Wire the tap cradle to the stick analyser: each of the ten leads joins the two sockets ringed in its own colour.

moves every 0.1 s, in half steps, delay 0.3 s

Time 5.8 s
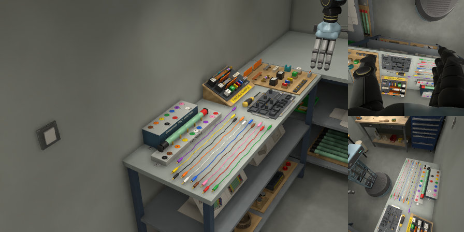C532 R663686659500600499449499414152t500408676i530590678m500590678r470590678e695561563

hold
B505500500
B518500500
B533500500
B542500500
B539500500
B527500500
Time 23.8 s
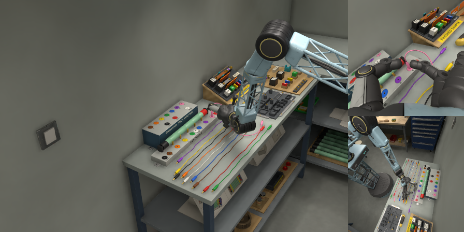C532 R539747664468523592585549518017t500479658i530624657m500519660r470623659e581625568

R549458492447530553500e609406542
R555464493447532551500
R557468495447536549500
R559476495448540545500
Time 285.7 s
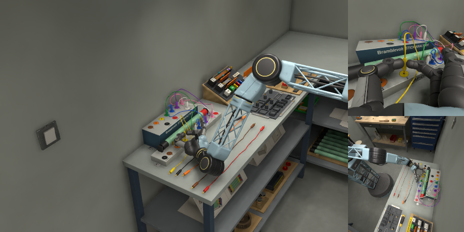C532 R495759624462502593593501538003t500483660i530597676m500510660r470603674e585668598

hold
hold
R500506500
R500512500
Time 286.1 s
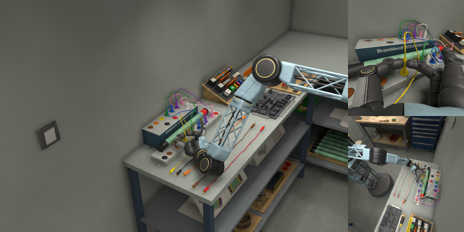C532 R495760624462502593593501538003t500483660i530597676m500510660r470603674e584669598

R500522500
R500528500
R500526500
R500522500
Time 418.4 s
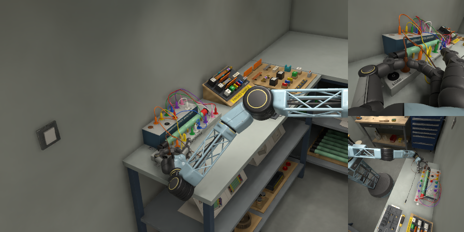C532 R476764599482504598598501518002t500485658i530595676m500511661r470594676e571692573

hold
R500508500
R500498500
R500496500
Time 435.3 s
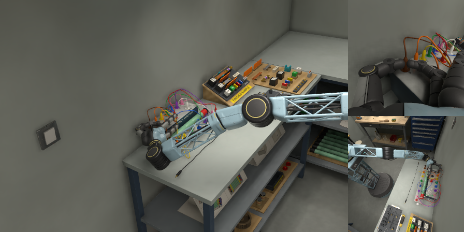C532 R453749633482501598598500518002t500485659i530623658m500511661r470626655e569696566

Rt500499499i500501498m500503499r500498502
R500498500t500495499m500507499
R500500500t500491500i500503497m500511499r500497503
Rt500492500
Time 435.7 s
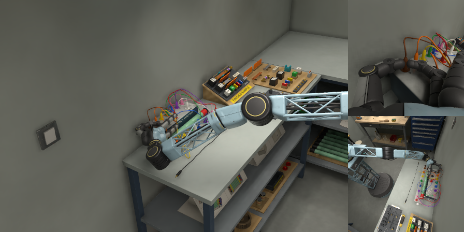C532 R453748633482501598598500518002t500485659i530623658m500511661r470626655e569695567

R500502500t500496500i500505496m500504500
Ri500504496m500500501
Ri500502498m500499500
R500502500m500499500
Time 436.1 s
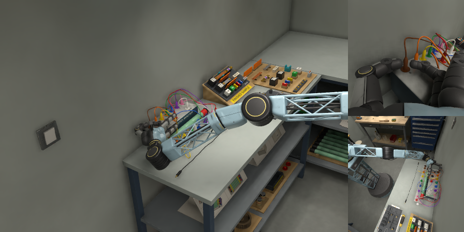C532 R453748633482501598598500518018t500479658i530622660m500520660r470625657e569695566

Rt500501500
R500500500
R500496496
R503488490
R503476486
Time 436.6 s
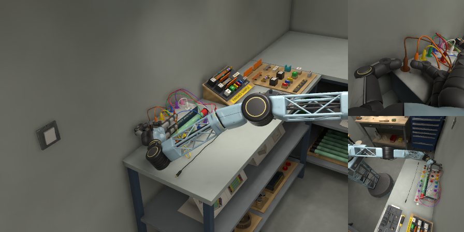C532 R453748633482501598598499518019t500478658i530625657m500520660r470625657e569695566

R504462482r500500499
R504450478
R506440474
R506434474e504444520
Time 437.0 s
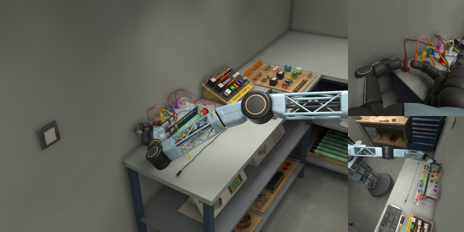C532 R454746631482501598598500518019t500478658i530625657m500520660r470624658e569692567

R505432472r500501500
R504450478r500500501
R501474488r500500501
hold
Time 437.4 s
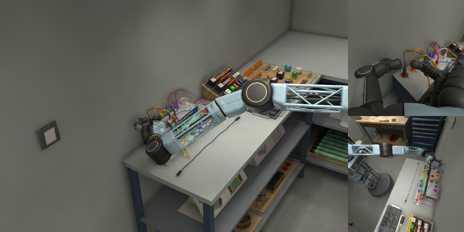C532 R454735626481501598598500519019t500478658i530625657m500520660r470624657e570681571

R500500500
Rr500501499
hold
hold
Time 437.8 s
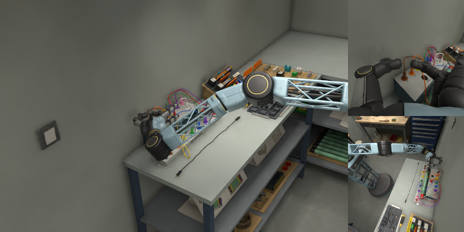C532 R455728623482501598598500518019t500478658i530625657m500520660r470624658e570675572

R513486507497500492500
R533472515491500483500
R559468532485498470500
R577484539478496458500
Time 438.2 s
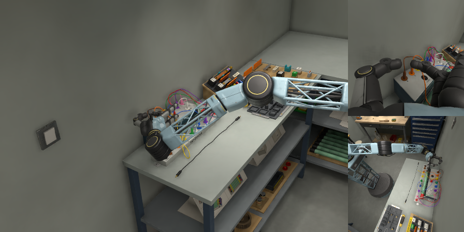C532 R455728623482501598598499518019t500478658i530625657m500520660r470623658e570676572

R586498544474494449500
R589506542474492449500
R588512544474488451500
R586516544472486451500
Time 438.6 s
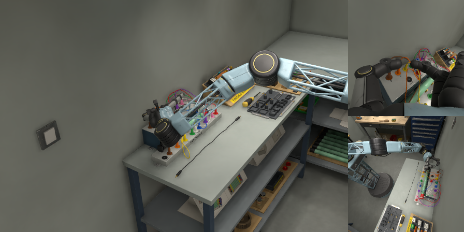C532 R467724629481516597595479522019t500478658i530625657m500520660r470623658e577660585

R586518544472484451500e580442572
R587520542472482453500e584450570
R587522542472480455500e585454564
R586522544474478455500e585456558
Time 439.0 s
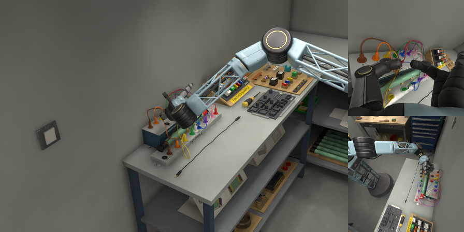C532 R485727637481539590581453536019t500478658i530625657m500520660r470623658e592644601

R584524544474474457500e583462554
R583526542472472459500e586468552
R583526542471472461500e586476550
R583528542471470461500
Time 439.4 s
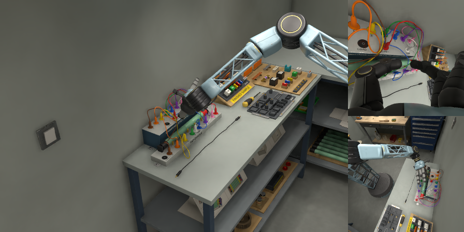C532 R502732645483559579556440557019t500478658i530625657m500520660r470623658e609634614

R582530544471466463500
R583528542471464467500
R583530542471464469500e588504544
R581534541470462471500e582516544
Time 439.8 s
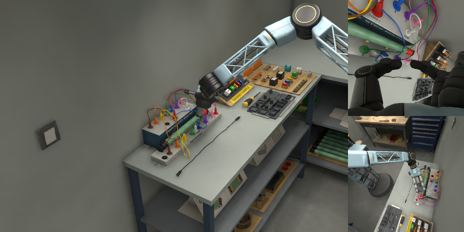C532 R518738653487576563525441577019t500478658i530625657m500520660r470623658e626629624

R579538541470460473500e584526544
R581536541470460475500e583532542
R581538539470458479500e581542541
R579540539470458481500e577550539
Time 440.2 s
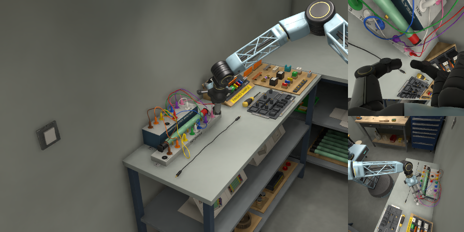C532 R535745661490590543491456589018t500478658i530625657m500520660r470623658e643629632

R577544539469456483500e571560537
R573546537469458485500e561566532
R559544532475464490500e548560524
R544538522482474494500e535548517
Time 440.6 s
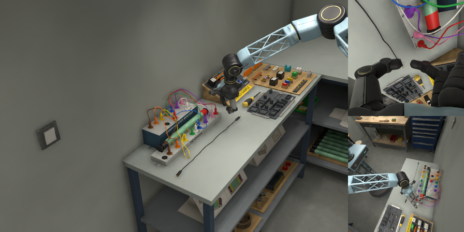C532 R551752669493597522459478589018t500478658i530625657m500520660r470623658e659637641

R527530512490486497500
R516524505
R506514503
hold
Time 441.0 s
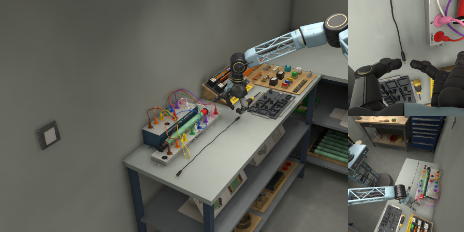C532 R562761674496600505439494579018t500478658i530625657m500520660r470623658e670648646

hold
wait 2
R500512498
R500528498
R500540498
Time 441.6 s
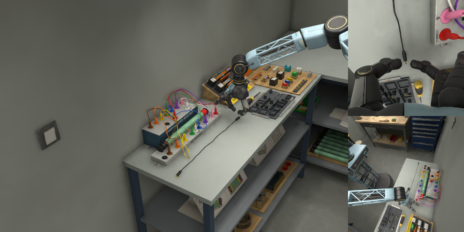C532 R564763675496600504438495579018t500478658i530625657m500520660r470623658e671651647

R500542500
R500536500
R500528500
R500518500
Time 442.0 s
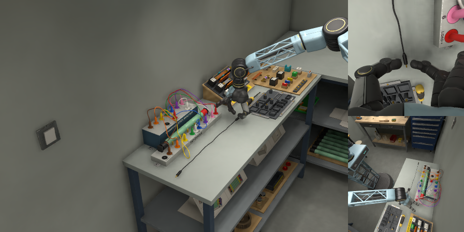C532 R564769674497600504439495579018t500478658i530625657m500520660r470623658e670654647

R500512498
hold
hold
R500500500
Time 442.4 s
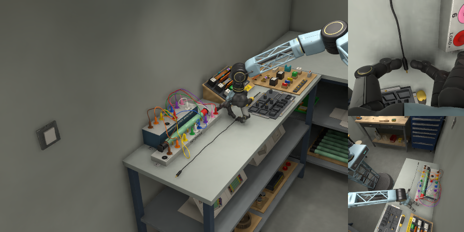C532 R564774675497600504438495579018t500478658i530625657m500520660r470623658e669657648

Rt500499501
Rt500501501m500498500
R500498500t500504501m500495500
R500496500m500495500
Rt500504500m500495500
Rt500504500m500495500
Rt500504500m500495500
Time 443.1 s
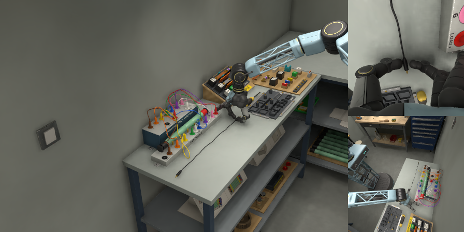C532 R564774674497600504438495579013t500480658i530625657m500517660r470623658e669657648

Rt500499500m500498500
Rt500502498i500498502m500495497r500500499
Ri500496504r500499501
Rt500504498i500495504m500495497r500499501
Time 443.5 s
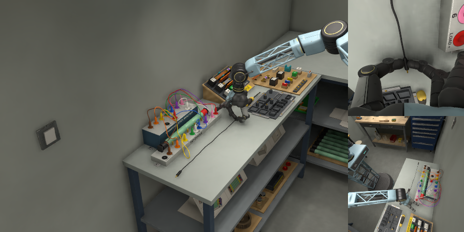C532 R564774674496600504438495579006t500484659i530625657m500513661r470623658e669657648

Ri500497502
R500492500m500495498r500499500
R500480500t500504498i500502498m500494497r500498501
R500464500m500493497r500498501
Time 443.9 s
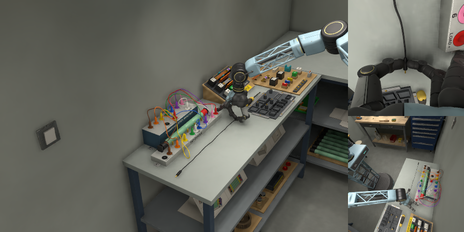C532 R564774674496600504438495579004t500484658i530619662m500512660r470621660e669657648

R500454500t500505497i500504497m500492496r500495504
R500466500
Rt500506497i500503497m500490495r500495504
hold
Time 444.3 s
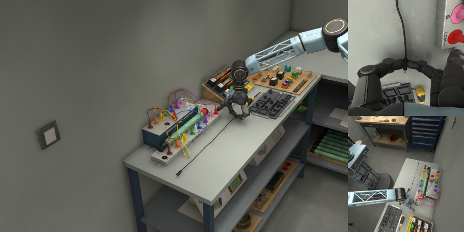C532 R564769674496600504438495579004t500484658i530615665m500512660r470619662e670655647

R500500500t500507496i500499500m500489494r500497502
Rt500508495i500495504m500488493
R498480498504506500500i500493505m500487493r500497502
R496456496508512505500
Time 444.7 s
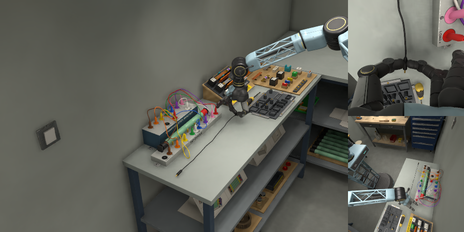C532 R564766674496600504438495579004t500484658i530617663m500511660r470613666e670652647

R485426485517524512500t500510495m500486492r500498501
R474408472525534516500i500498501m500485491r500498501
R456408456526538520500t500511494i500498501m500484490r500498501e491402467
R445422447524538522500e477418466
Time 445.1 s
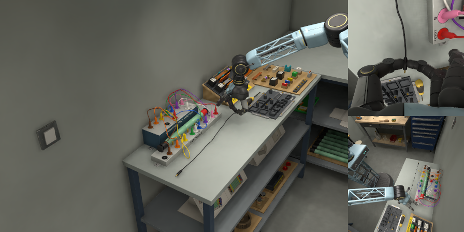C532 R563761674495600508443490582004t500484658i530611668m500511660r470611668e671649646

R439442444524536524500t500511493i500498501m500482489r500498501e463434466
R435456440522534526500e451446467
R432464436520532526500t500512492i500498502m500481488r500497502e450472477
R430472435520532528500e443490483
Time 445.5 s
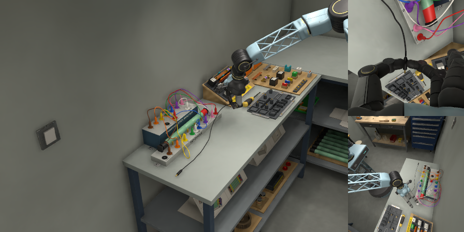C532 R554743666486595528470469590003t500484658i530608669m500511660r470608669e670630640

R426482433519532530500t500513492i500497502m500480487r500497502e431500482
R422486429521532534500e420504479
R419490424521532536500t500514491m500478486r500498501e410516478
R417496424521530538500i500498501r500498501e402530477
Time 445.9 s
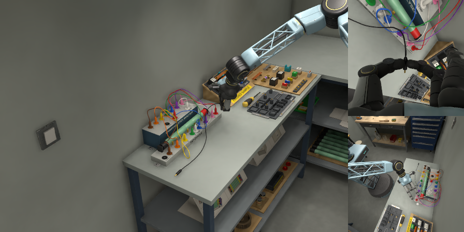C532 R540737653477586545498453588003t500484658i530607671m500511660r470606671e659623635

R415502422520530540500t500515491i500497501m500477485r500498501e394544474
R413508420520528544500e388554470
R413512420518526546500t500516490i500498501m500476484r500497501e385564463
R415516422518524548500e383574457
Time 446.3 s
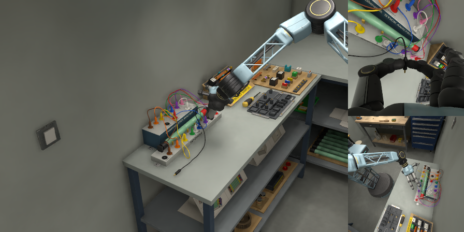C532 R523735638470572562529445578003t500484658i530604672m500511660r470603672e641626631

R415518422518524548500t500516489i500498501m500475482r500497502e384582449
R415524422518520550500e387588441
R415528422518518550500t500517488i500497501m500474481r500498501e390594432
R417532424517514552500e394598424
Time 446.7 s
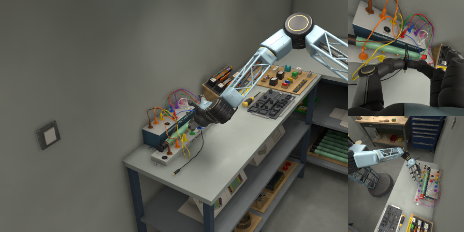C532 R506737623463553576560451563003t500485659i530601673m500511661r470600673e619638623

R417536424515512552500t500518488i500498501m500472480r500498501e403604419
R418544426515510554500
R422550429515508554500t500519487i500498501m500472479r500497501
R433552440514504545500
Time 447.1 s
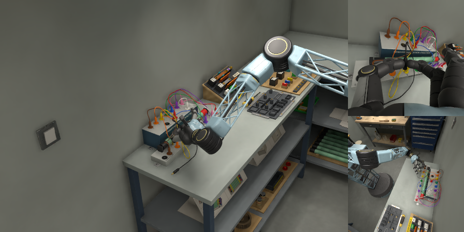C532 R488742607459530586581470550003t500485659i530598674m500511660r470598674e596657610

R452548455511502535500
R472540477508500523500i500498501
R485532491
R494520499
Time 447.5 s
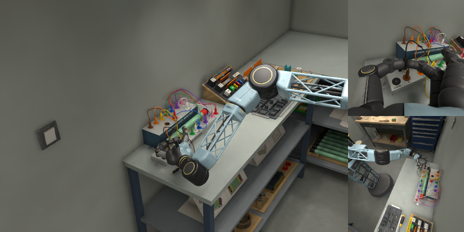C532 R473751593458508590590495543003t500485659i530596675m500511660r470595676e580678592

R500508500
hold
hold
hold
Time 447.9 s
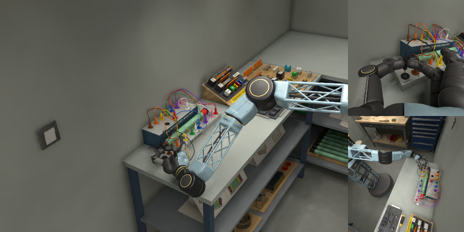C532 R470757591457502590590500543003t500485659i530595676m500511660r470595676e576687584

hold
hold
hold
hold
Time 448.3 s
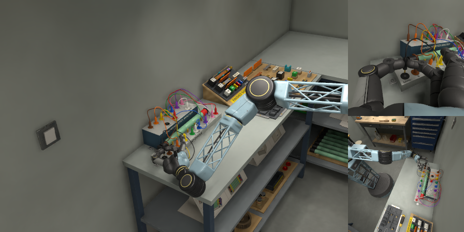C532 R470757591457502590590500543003t500485659i530595676m500511660r470595676e576687584

hold
hold
R502504500
R502510500
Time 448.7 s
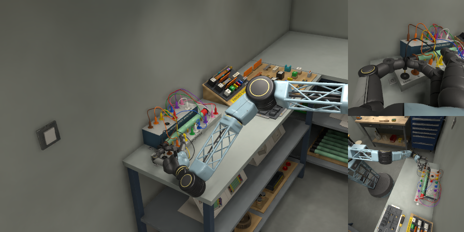C532 R470757591457502590590500543003t500485659i530595676m500511660r470595676e576687584

R502512500
R500512500
R500510500
R500510500
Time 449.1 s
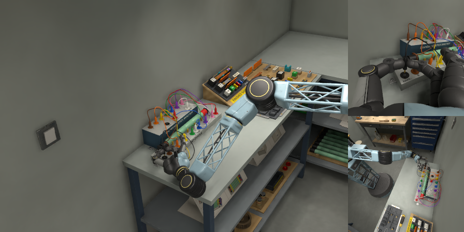C532 R470758591457503590590500543003t500485659i530595676m500511660r470595676e576688584

R502508500
R502508500
hold
hold
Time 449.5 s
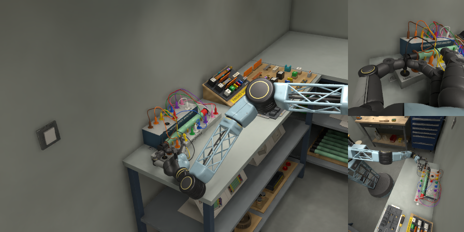C532 R470760591457502590590500543003t500485659i530595676m500511660r470595676e576689584

hold
R500506500
R500512500
R500522500
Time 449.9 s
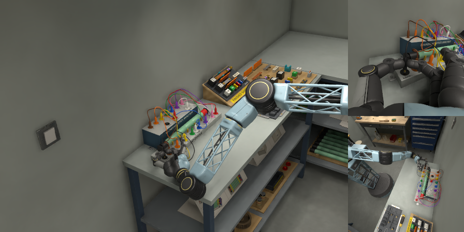C532 R471761591457502590590500543003t500485659i530595676m500511660r470595676e576690584

R500530500
R500526500t500520487m500470479r500500501
R500524498
hold
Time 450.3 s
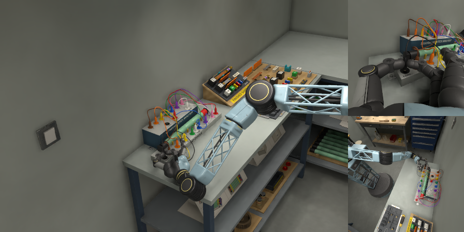C532 R471763591457502590590500543003t500485659i530595676m500511660r470595676e576691583

hold
hold
hold
hold
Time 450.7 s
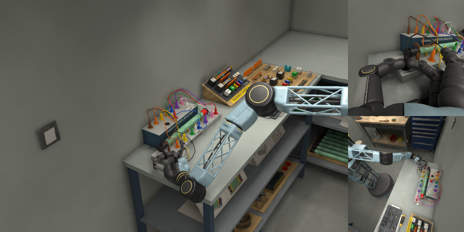C532 R470765591457503590590500543003t500486659i530595676m500512662r470595676e576693582

R502504500
R502498500
R502496500
Rm500469477
